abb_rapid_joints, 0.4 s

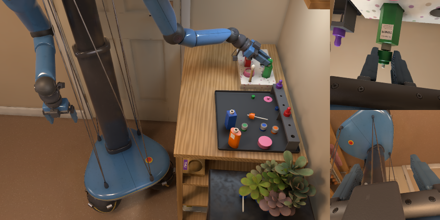R joints 8 -42 128 0 -94 12, 148 -225 920, -14 2 -99, -35 -94 3, 94. L joints 87 15 65 55 -44 -71, 233 790 950, 60 62 -51, -72 70 1, 27. Torso joints 830. Base. Camera 1098 -107 1821, -65 25 -72, 40 91 -5
T_ROB_R: MoveAbsJ [8.1,-42.0,128.1,0.1,-94.1,12.3], vmax, fine, tool0;
T_ROB_R: g_MoveTo 94.0;
T_ROB_L: MoveAbsJ [87.4,15.0,65.3,55.5,-43.7,-71.1], vmax, fine, tool0;
T_ROB_L: g_MoveTo 26.8;
Set_torso [830.1];
Set_base [0.0,0.0,0.0];

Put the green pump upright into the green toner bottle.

T_ROB_L: MoveAbsJ [87.6,15.5,63.9,56.5,-43.7,-72.7], vmax, fine, tool0;
T_ROB_L: g_MoveTo 36.8;
